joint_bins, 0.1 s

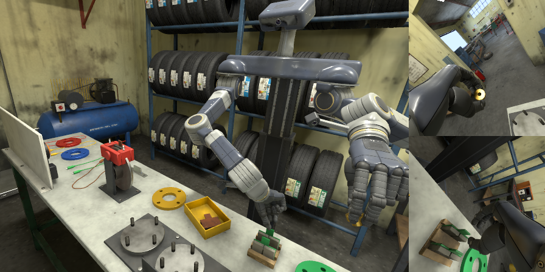R joints -9 65 -75 47 104 -90 -135, 403 132 904, 1 38 -93, -100 3 0, 26, tips 15 26 124, 23 68 125, 7 68 125, -10 40 66, -22 40 59. L joints 61 76 -74 105 33 -65 50, 603 291 1152, 44 7 -90, -89 -12 -44, 19, tips 15 -30 124, 23 -64 125, 6 -63 125, -10 -43 56, -22 -42 51. Torso joints 644. Base. Camera 983 219 1379, -80 -49 -34, -53 84 5

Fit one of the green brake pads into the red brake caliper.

126 128 125 123 130 130 124 43 128 128 128 128 128 128 128 128 128 128 128 128 128 128 128 128 128 128 128 128 128 128 10 128 128 128 128 128 128 128 128 128 128 128 128 128 128 128 129 128 128 128
